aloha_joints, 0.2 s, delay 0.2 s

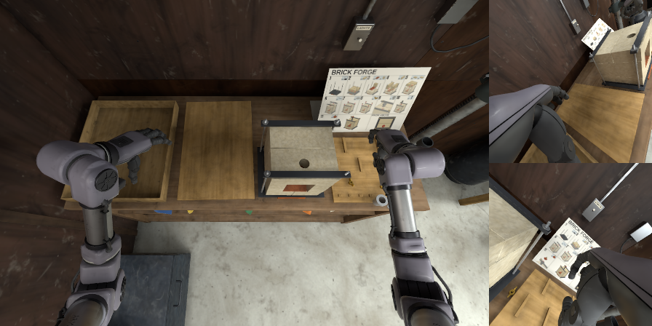R joints 6 30 99 20 -62 7, 538 -453 256, 11 -10 -99, 99 -5 12, 19, tips 16 23 108, 23 69 110, 5 44 74, -11 40 66, -27 38 59. L joints 9 20 131 36 -100 -8, 451 270 361, 0 0 -100, -86 50 0, 96, tips 15 25 117, 27 -118 116, 5 -119 117, -17 -119 114, -42 -113 95. Torso joints 786. Base. Head 0 68. Camera 216 0 934, 37 0 -93, 0 -100 0
[0.154, 0.348, 2.294, 0.629, -1.748, -0.134, 1.00, 0.015, 0.025, 0.117, 0.027, -0.118, 0.116, 0.005, -0.119, 0.117, -0.017, -0.119, 0.114, -0.042, -0.113, 0.095, 0.110, 0.516, 1.734, 0.345, -1.074, 0.128, 0.19, 0.016, 0.023, 0.108, 0.023, 0.069, 0.110, 0.005, 0.044, 0.074, -0.011, 0.040, 0.066, -0.027, 0.038, 0.059, 0.786, 0.000, 0.000, 0.000, -0.001, 1.195]

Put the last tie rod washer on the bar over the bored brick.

[0.154, 0.347, 2.294, 0.627, -1.750, -0.135, 1.00, 0.015, 0.025, 0.117, 0.028, -0.119, 0.116, 0.005, -0.120, 0.118, -0.017, -0.119, 0.114, -0.042, -0.114, 0.094, -0.016, 0.559, 1.689, 0.197, -0.975, 0.496, 0.20, 0.016, 0.022, 0.109, 0.023, 0.069, 0.110, 0.005, 0.044, 0.074, -0.011, 0.040, 0.066, -0.027, 0.037, 0.059, 0.786, 0.000, 0.000, 0.000, -0.002, 1.195]
